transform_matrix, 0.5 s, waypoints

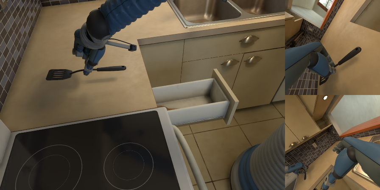R 730 -139 1151, 28 88 -38, 96 -24 15, 154, tips 26 -17 196, 37 167 199, 7 168 200, -22 168 194. L 974 490 1002, 33 27 -91, -74 66 -7, 0, tips 26 -62 198, 30 -90 200, 11 -72 101, -19 -69 90. Camera 360 912 1535, 44 -55 -71, -82 -57 -5
right matrix: -0.038 0.959 0.281 0.730 0.409 -0.241 0.880 -0.139 0.912 0.149 -0.383 1.151; gripper: 0.154; thumb: 0.026 -0.017 0.196; index: 0.037 0.167 0.199; middle: 0.007 0.168 0.200; ring: -0.022 0.168 0.194
left matrix: -0.583 -0.744 0.326 0.974 -0.695 0.665 0.273 0.490 -0.420 -0.067 -0.905 1.002; gripper: 0.000; thumb: 0.026 -0.062 0.198; index: 0.030 -0.090 0.200; middle: 0.011 -0.072 0.101; ring: -0.019 -0.069 0.090

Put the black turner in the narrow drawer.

right matrix: -0.038 0.959 0.280 0.730 0.407 -0.241 0.881 -0.139 0.912 0.148 -0.382 1.151
left matrix: -0.605 -0.731 0.317 0.818 -0.690 0.679 0.250 0.407 -0.398 -0.067 -0.915 1.018; thumb: 0.028 -0.078 0.193; index: 0.032 -0.073 0.194; ring: -0.019 -0.068 0.090
